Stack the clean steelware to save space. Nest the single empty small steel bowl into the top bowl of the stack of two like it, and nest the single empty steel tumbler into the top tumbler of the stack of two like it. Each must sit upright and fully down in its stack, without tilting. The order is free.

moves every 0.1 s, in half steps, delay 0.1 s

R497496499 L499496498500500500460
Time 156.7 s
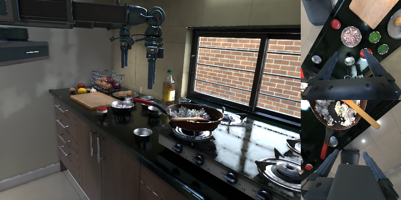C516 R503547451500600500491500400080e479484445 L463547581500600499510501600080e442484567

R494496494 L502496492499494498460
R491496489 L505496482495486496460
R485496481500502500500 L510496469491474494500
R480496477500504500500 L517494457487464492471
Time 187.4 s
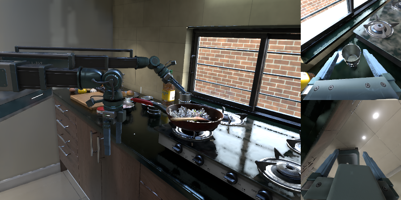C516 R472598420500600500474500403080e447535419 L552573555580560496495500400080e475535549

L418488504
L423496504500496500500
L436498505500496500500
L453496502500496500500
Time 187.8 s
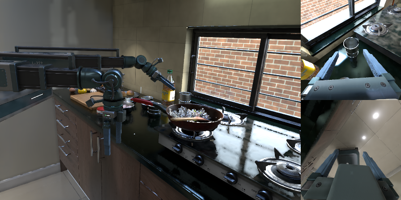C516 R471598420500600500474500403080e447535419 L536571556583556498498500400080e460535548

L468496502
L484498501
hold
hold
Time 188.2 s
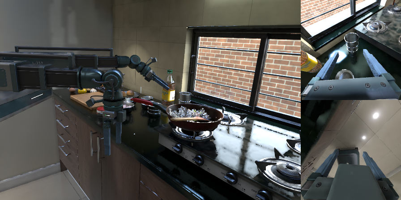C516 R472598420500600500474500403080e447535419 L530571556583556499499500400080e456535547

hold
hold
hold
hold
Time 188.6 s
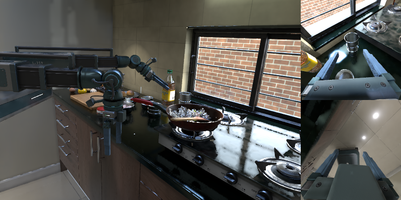C516 R472598420500600500474500403080e447535419 L530571556582557499499500400080e456535547

hold
hold
hold
hold
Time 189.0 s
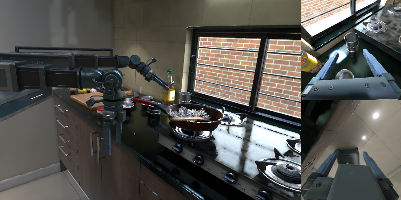C516 R472598420500600500474500403080e447535419 L530571556582557499499500400080e456535547

done
